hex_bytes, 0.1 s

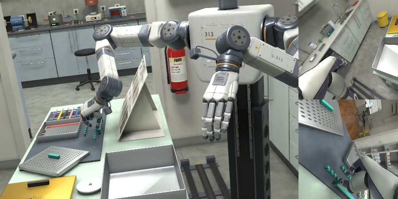R -302 570 1571, -2 86 50, -100 0 -4, 7, tips 29 31 125, 16 61 125, 6 44 74, -10 40 66, -22 39 60. L 129 382 941, 0 100 0, 52 0 86, 96, tips 15 12 123, 21 -106 124, 4 -106 125, -13 -107 122, -28 -104 102. Base. Camera 631, -3 30 95, 99 11 0

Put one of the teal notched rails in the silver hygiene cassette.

8368027FE800800800F0F7C780C7F9800800800800800800800800800800800800800800800800800800000800800800800800800800800800800800800800800800802802803
